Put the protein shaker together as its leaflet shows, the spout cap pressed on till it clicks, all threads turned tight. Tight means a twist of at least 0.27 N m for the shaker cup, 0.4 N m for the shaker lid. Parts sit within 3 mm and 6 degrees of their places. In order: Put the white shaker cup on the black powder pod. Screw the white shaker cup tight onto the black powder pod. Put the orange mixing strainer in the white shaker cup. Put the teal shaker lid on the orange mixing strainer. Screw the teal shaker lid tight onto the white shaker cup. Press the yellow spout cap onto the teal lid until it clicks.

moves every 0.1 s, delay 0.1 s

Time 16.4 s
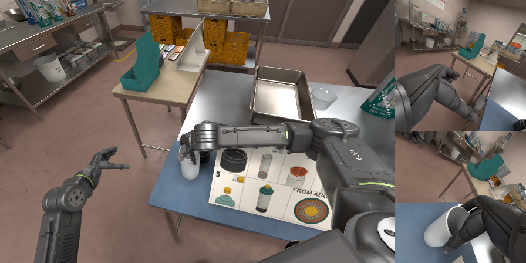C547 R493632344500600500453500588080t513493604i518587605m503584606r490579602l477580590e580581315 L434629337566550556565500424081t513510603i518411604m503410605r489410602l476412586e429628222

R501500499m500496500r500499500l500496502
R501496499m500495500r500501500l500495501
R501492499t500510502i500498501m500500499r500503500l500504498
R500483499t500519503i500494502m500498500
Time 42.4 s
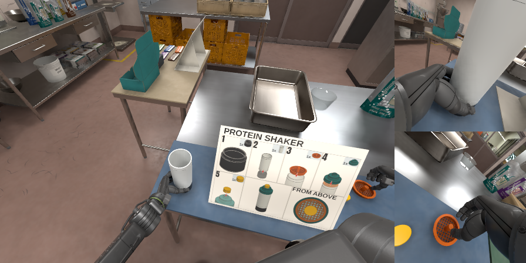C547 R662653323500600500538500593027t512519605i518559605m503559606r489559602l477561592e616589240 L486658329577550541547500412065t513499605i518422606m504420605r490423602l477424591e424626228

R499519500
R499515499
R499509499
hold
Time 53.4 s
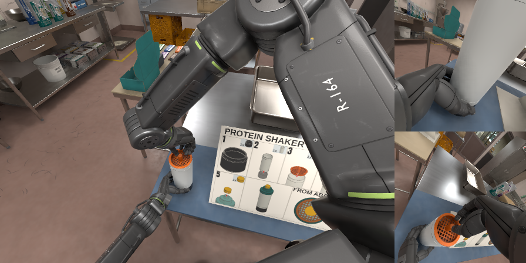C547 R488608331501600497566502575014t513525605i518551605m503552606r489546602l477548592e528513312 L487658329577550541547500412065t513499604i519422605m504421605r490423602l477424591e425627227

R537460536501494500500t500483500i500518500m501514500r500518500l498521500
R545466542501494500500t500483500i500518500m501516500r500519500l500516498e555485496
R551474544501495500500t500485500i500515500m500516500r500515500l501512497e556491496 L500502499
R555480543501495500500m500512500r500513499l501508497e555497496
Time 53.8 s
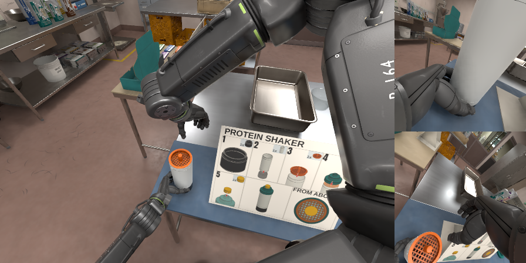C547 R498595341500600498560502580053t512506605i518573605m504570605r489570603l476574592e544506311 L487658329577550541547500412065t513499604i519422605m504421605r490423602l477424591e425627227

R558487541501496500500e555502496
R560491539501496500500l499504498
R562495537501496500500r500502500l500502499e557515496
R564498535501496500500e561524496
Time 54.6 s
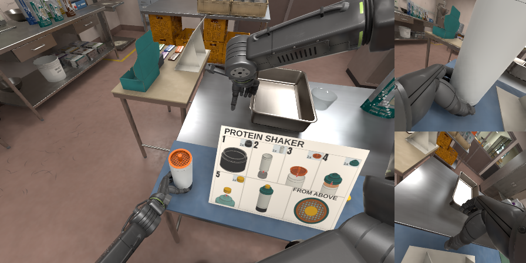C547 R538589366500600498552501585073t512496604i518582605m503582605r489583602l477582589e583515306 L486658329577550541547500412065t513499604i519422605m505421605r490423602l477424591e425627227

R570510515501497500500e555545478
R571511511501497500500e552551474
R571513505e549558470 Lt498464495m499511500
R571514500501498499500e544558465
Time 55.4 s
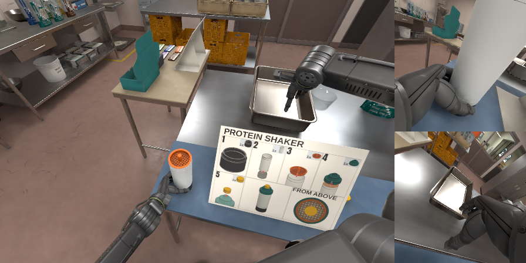C547 R584597372500600499546501589073t512496604i518582605m503582605r489583602l477582589e615548287 L486658329577550541547500412065t513499604i518422605m504421606r490423602l477424591e424627227

R565519474501498499500e518533453
R564520469501498499500
R561520464501498500500
R558521460500498500500
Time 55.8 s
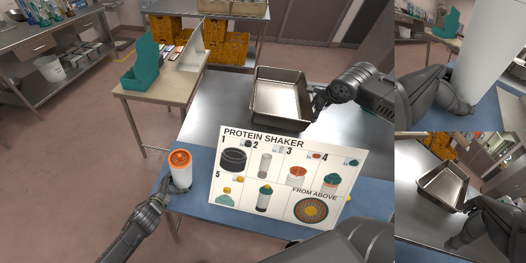C547 R606603364500600500544500590073t512496604i518582605m503582605r489583602l477582589e622560271 L486658329577550541547500412065t514499604i519422605m504421606r490423602l477424591e424626227

R554522456
R551523453500499499500e500525448
R548523450500498499500e497523448
R545523448e494521448
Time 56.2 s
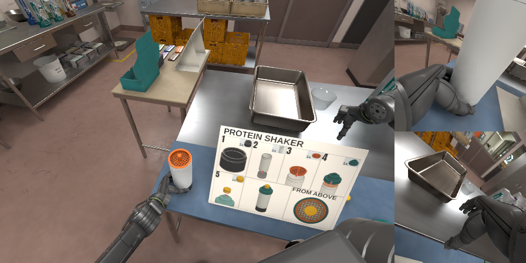C547 R625611350500600500542500591073t512496604i518582605m503582605r489583602l477582589e624568254 L486658329577550541547500412065t513499604i519422605m504421606r490423602l477424591e424626228

R541524445e491517448
R538524442500499500500e489514449
R535524440e487510450
R532525439500499500500e485509453
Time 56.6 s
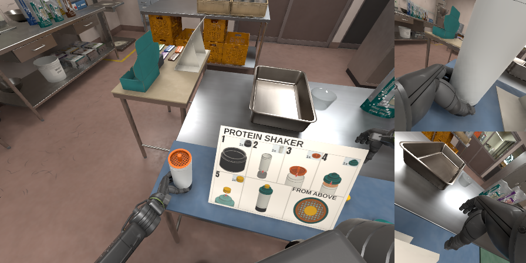C547 R639619333500600500540500592073t512496604i518582605m503582605r489583602l477582589e621575237 L486658329577550541547500412065t513499604i518422605m504421606r490423602l477424591e424626228

R529525438500499500500e485499454
R525527437500499500500e488484457
R522528436500499500500e491470461
R519529436500499500500e493464467
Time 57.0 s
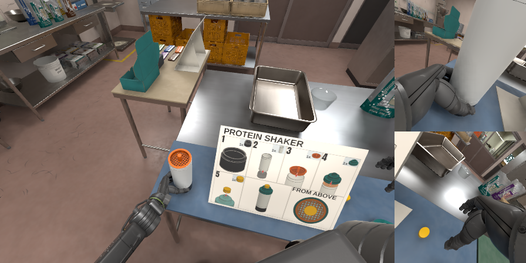C547 R649627313500600500539500592073t512496604i518582605m503582605r489583602l477582589e616575221 L486658329577550541547500412065t513499604i519422605m504421606r490423602l477424591e424627228

R516530439e495465476
R513532444e495472482
R509531456e498484492
R505529470e499493497
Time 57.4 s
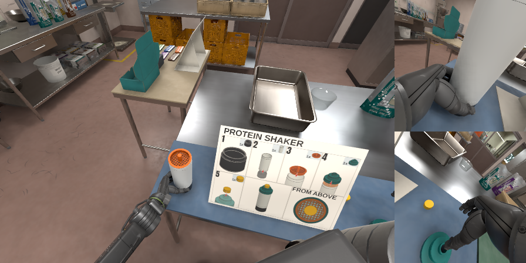C547 R655638293500600501538499593073t512496604i518582605m503582605r489583602l477582589e614564212 L486658329577550541547500412065t513499604i519422605m504420606r490423602l477424591e424627228

R502520483e501497501
Re502500503
hold
hold
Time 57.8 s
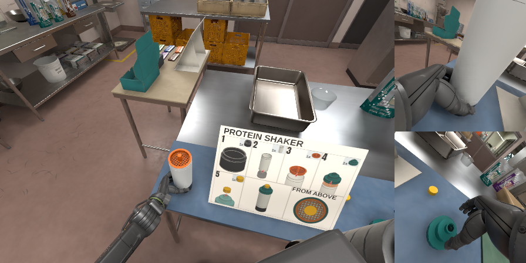C547 R656645285500600501538499593073t512496604i518582605m503582605r489583602l477582589e613562211 L486658329577550541547500412065t513499604i518422605m504420606r490423602l477424591e424627228

hold
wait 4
R498499500
hold
hold
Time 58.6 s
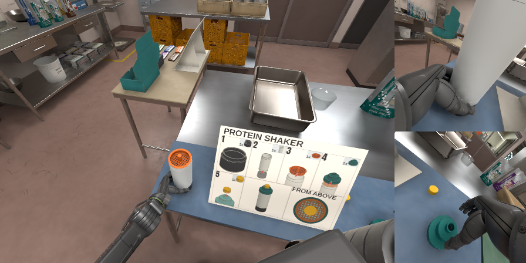C547 R656646285500600500538500593073t512496604i518582605m503582605r489583602l477582589e614562211 L486658329577550541547500412065t513499604i518422605m504421606r490423602l477424591e424627228

R499499500
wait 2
R499508500t500502500i500499500r500497500l500499500e503500505
R498518499t500508501i500496501m500498500e504504508
R499525499t500502500i500499500m500499500e505510511
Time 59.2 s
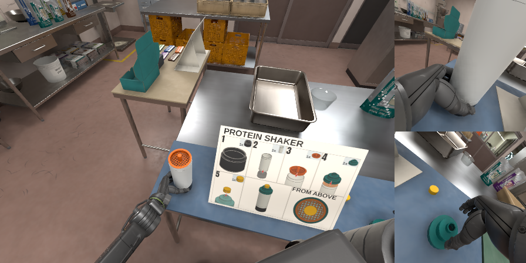C547 R656647285500600500538500593072t513497604i518582605m503582605r489582602l477580590e614562211 L486658329577550541547500412065t514499604i518422605m504420606r490423602l477424591e424626228

R499527499t500507501i500496501m500498500r500495500l499498501e502516508
R499523500t500500499i500500499m500498500r500497500l499497501
R499518499t500503500i500497500m500495500r500494500l499495501
R499511499t500502500m500495500r500495500l500495501 Lt499464495i498519500m500511499r501507501
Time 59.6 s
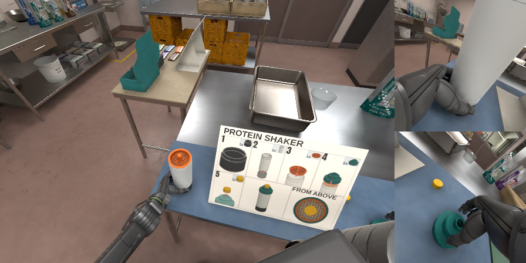C547 R656655285500600501538500593064t513503605i518578606m503580605r489577602l477576591e615566214 L486658329577550541547500412065t513499604i518422605m504421606r490423602l477424591e424626228

R499506500t500504500i500496500m500495500r500495500l500494500
R499503500i500496500m500495500r500495500l500495500
R499502500t500503500m500495500r500495500l500496500 Lr500506500
Rt500503500i500496500m500495500r500495500l500495500
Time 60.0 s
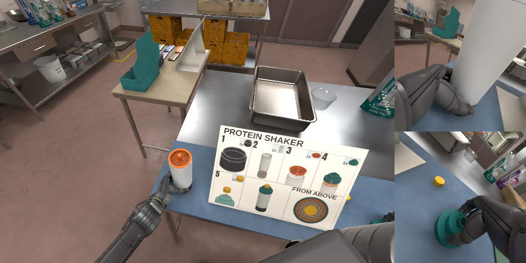C547 R656658285500600500538500593055t513506605i518574606m504573605r489571602l477569592e615568215 L486658329577550541547500412065t514499604i518422605m504421605r490423603l477424591e424626228

R500501500t500503500i500496500m500495500r500495500l500495500
Rt500499500i500496500m500499500r500495500l500495500
R499499500i500496500r500495500l500495500
R499495499i500495500m500501500r500495500l500495500
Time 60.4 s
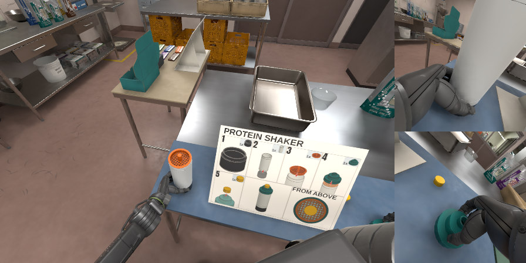C547 R656658285500600500538500593052t513506605i518570606m504571605r489565602l477563592e615569215 L486658329577550541547500412065t514499604i518422605m504421605r490423602l477424591e424626228

R499491499r500498500l500495500
R499483500i500500499m500499500r500501500l500498500
R499477500t500508500i500498500m500497500l500507500e503478499
R499480500t501515499i500495499m500496499r500501500
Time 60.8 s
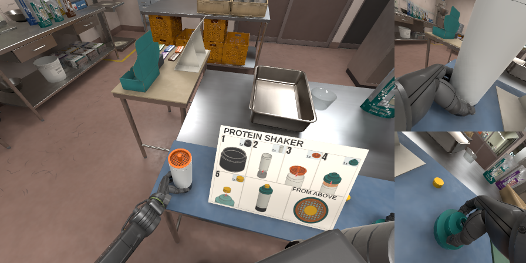C547 R656655285500600500538500593052t513504605i518568605m504571605r489563602l477558592e615567214 L486658329577550541547500412065t514499604i518422605m504421605r490423602l477424591e424627228

Rt501518498i499491499m500495499r500498500
hold
Rt500517498i499488499m500493499l500498500
R499499500r501497499
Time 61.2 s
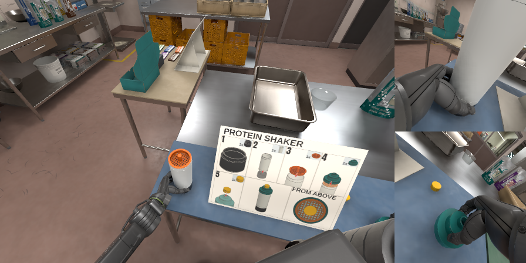C547 R656651285500600500538500593048t513508605i518568605m503570605r489564602l477566592e615562214 L486658329577550541547500412065t514499604i518422605m504421605r490423602l477424591e424627228

hold
R499493503500496500500
R499482509500491500500
R497469520500485500500
